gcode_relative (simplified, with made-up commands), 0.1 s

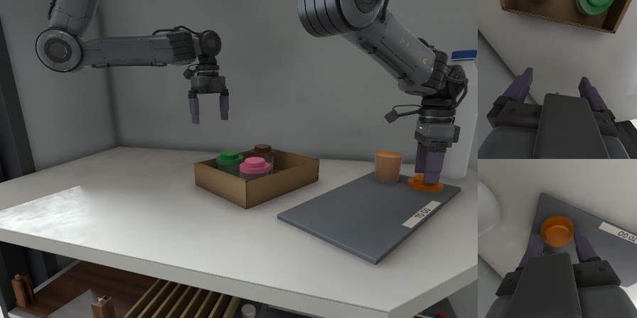R 582 -246 44, 0 0 -100, -76 -65 0, 63. L 249 223 162, 0 0 -100, -99 -13 0, 94. Base. Camera -125 -553 265, 50 82 -27, 85 -52 -3

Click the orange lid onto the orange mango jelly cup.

T1 G91 G1 X-0.6 Y0.6 Z-1.9
